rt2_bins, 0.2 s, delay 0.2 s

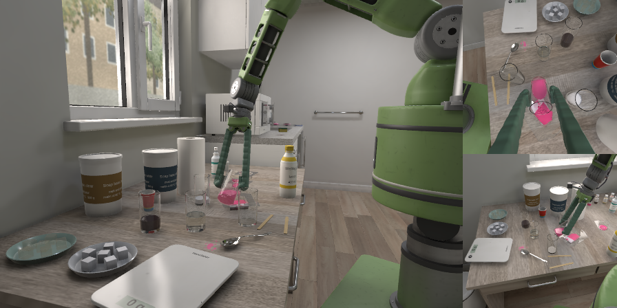R 569 256 862, -11 35 -93, 95 31 0, 57. Camera 0 940 1084, 63 -76 -14, -77 -64 1

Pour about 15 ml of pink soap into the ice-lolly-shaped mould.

0 127 129 125 137 130 128 168
